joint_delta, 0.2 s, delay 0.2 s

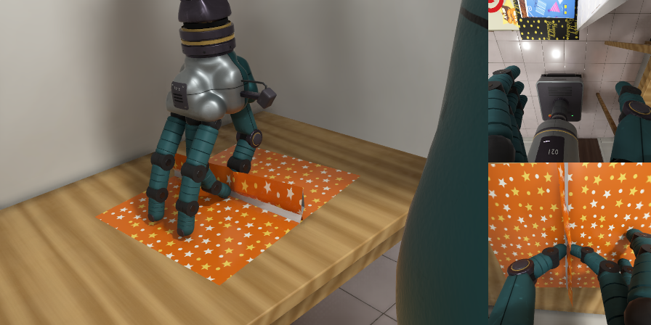R joints 47 33 -24 107 9 24 -80, 284 -755 29, -1 0 -100, 99 12 -1, 0, tips 0 -19 231, 37 129 230, 0 8 234, -37 129 230. L joints -33 47 -9 95 -15 49 128, 644 -108 219, 0 0 -100, 0 -100 0, 202, tips 0 120 232, 37 -117 234, 0 -117 234, -37 -117 234. Torso joints 92. Camera 716 -153 414, -56 -71 -43, -76 65 -9

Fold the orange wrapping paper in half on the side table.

R476457481511480532516501t500505498i500495502m500490495r500495502 L500500500501500499500500
